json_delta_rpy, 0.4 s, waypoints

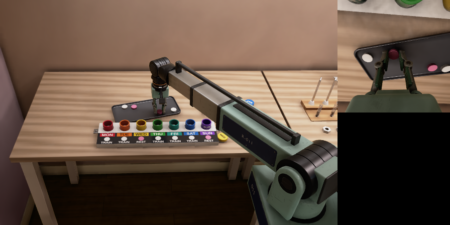R 430 -613 876, 0 0 -100, 99 12 0, 25. Base. Camera 467 568 1842, -5 -77 -64, -100 4 3

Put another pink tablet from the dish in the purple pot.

{"arm": {"position": {"x": -119.4, "y": 64.8, "z": 53.0}, "rotation": {"roll": 0.3, "pitch": 0.1, "yaw": -3.1}, "grip": 0.16}, "base": {"forward": -0.1, "left": 0.0, "turn_left": 0.0}}
